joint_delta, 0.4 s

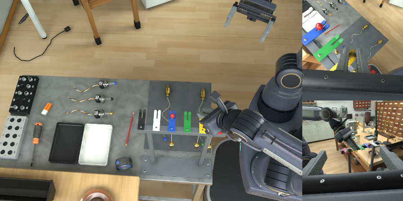R joints 3 -25 -13 115 61 89 80, 277 -159 549, 25 97 -7, 97 -25 5, 110. L joints -4 -18 21 119 0 47 162, 353 96 420, 51 -41 -76, -62 -78 0, 14. Torso joints 540. Camera 370 551 1370, 15 -43 -89, -97 -24 -5

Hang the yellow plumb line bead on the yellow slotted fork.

L499492480509509500477486
